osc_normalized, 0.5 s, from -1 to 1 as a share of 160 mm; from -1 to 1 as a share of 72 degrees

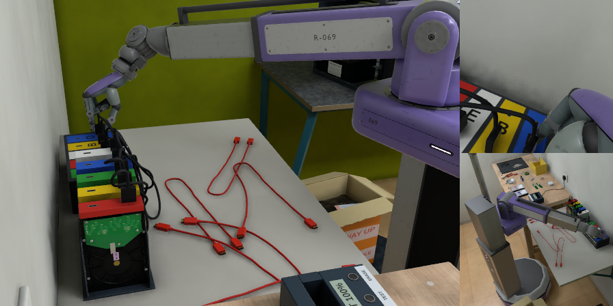R 484 -578 106, 15 29 -95, 93 -36 4, 0, tips 20 34 121, 15 66 123, 7 33 70, -8 29 63, -17 31 56. Base. Camera 912 567 604, -52 -74 -43, -82 57 2

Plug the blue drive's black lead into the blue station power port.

[0.002, 0.003, 0.006, -0.001, -0.014, 0.055, 1.00, -0.008, 0.002, -0.001, 0.002, -0.007, -0.006, 0.000, 0.000, 0.000, 0.000, 0.000, 0.000, 0.000, 0.000, 0.000, 0.000, 0.000, 0.000]
